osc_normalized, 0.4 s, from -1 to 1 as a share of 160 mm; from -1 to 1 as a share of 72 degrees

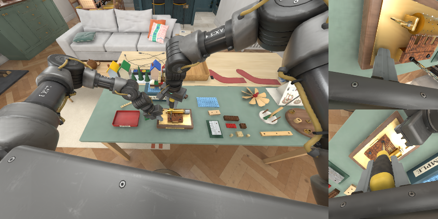R 481 35 214, 0 0 -100, 33 95 0, 29. L 476 96 54, 7 -48 -88, 13 -87 48, 0. Base. Head 10 54. Camera 119 13 670, 57 10 -81, 17 -98 0

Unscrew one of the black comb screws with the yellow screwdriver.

[0.000, -0.006, 0.000, -0.001, 0.000, 0.704, 1.00, 0.000, 0.000, 0.000, 0.000, 0.000, 0.000, 1.00, 0.000, 0.000, 0.000, 0.000, 0.000]
